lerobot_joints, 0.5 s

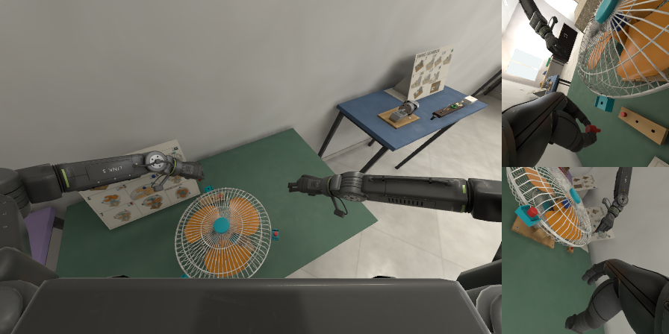R joints 79 66 -121 117 49 -11 -8, 423 -190 212, 32 2 -95, 24 97 10, 61, tips 13 3 105, 20 76 106, 6 76 105, -8 34 55, -18 33 50. L joints 73 59 -108 97 -68 25 97, 490 215 201, 34 1 -94, 1 100 1, 3, tips 13 -27 104, 13 -49 105, 5 -38 53, -9 -35 47, -18 -35 43. Torso joints 869. Base. Head 0 54. Camera 126 0 790, 58 0 -81, 0 -100 0
{"right_j1.pos": 79.1, "right_j2.pos": 65.9, "right_j3.pos": -121.5, "right_j4.pos": 116.5, "right_j5.pos": 49.2, "right_j6.pos": -10.8, "right_j7.pos": -7.9, "right_grip.pos": 76, "right_thumb_x.pos": 12.7, "right_thumb_y.pos": 2.5, "right_thumb_z.pos": 104.5, "right_index_x.pos": 20.2, "right_index_y.pos": 75.9, "right_index_z.pos": 105.5, "right_middle_x.pos": 5.8, "right_middle_y.pos": 76.4, "right_middle_z.pos": 105.0, "right_ring_x.pos": -8.2, "right_ring_y.pos": 34.2, "right_ring_z.pos": 55.4, "right_little_x.pos": -18.3, "right_little_y.pos": 33.1, "right_little_z.pos": 49.6, "left_j1.pos": 72.8, "left_j2.pos": 58.9, "left_j3.pos": -107.5, "left_j4.pos": 96.6, "left_j5.pos": -68.1, "left_j6.pos": 25.3, "left_j7.pos": 97.1, "left_grip.pos": 4, "left_thumb_x.pos": 12.6, "left_thumb_y.pos": -27.5, "left_thumb_z.pos": 104.2, "left_index_x.pos": 13.2, "left_index_y.pos": -49.5, "left_index_z.pos": 105.0, "left_middle_x.pos": 5.1, "left_middle_y.pos": -37.5, "left_middle_z.pos": 53.0, "left_ring_x.pos": -8.6, "left_ring_y.pos": -35.3, "left_ring_z.pos": 47.4, "left_little_x.pos": -18.2, "left_little_y.pos": -35.2, "left_little_z.pos": 42.6, "t1.pos": 869.5, "forward.pos": 0.0, "left.pos": 0.0, "turn_left.pos": 0.0, "pan.pos": 0.1, "tilt.pos": 54.4}

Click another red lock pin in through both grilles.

{"right_j1.pos": 79.0, "right_j2.pos": 66.0, "right_j3.pos": -121.3, "right_j4.pos": 116.6, "right_j5.pos": 49.0, "right_j6.pos": -10.9, "right_j7.pos": -7.9, "right_grip.pos": 76, "right_thumb_x.pos": 12.7, "right_thumb_y.pos": 2.8, "right_thumb_z.pos": 104.6, "right_index_x.pos": 20.2, "right_index_y.pos": 76.0, "right_index_z.pos": 105.5, "right_middle_x.pos": 5.8, "right_middle_y.pos": 76.2, "right_middle_z.pos": 105.0, "right_ring_x.pos": -8.2, "right_ring_y.pos": 34.2, "right_ring_z.pos": 55.5, "right_little_x.pos": -18.0, "right_little_y.pos": 33.1, "right_little_z.pos": 49.6, "left_j1.pos": 71.6, "left_j2.pos": 62.1, "left_j3.pos": -107.1, "left_j4.pos": 111.8, "left_j5.pos": -124.5, "left_j6.pos": 21.7, "left_j7.pos": 165.7, "left_grip.pos": 0, "left_thumb_x.pos": 13.8, "left_thumb_y.pos": -39.0, "left_thumb_z.pos": 100.8, "left_index_x.pos": 15.0, "left_index_y.pos": -38.0, "left_index_z.pos": 101.0, "left_middle_x.pos": 5.0, "left_middle_y.pos": -37.5, "left_middle_z.pos": 53.6, "left_ring_x.pos": -8.9, "left_ring_y.pos": -34.7, "left_ring_z.pos": 47.4, "left_little_x.pos": -17.9, "left_little_y.pos": -35.2, "left_little_z.pos": 42.5, "t1.pos": 869.7, "forward.pos": 0.0, "left.pos": 0.0, "turn_left.pos": 0.0, "pan.pos": 0.2, "tilt.pos": 54.4}
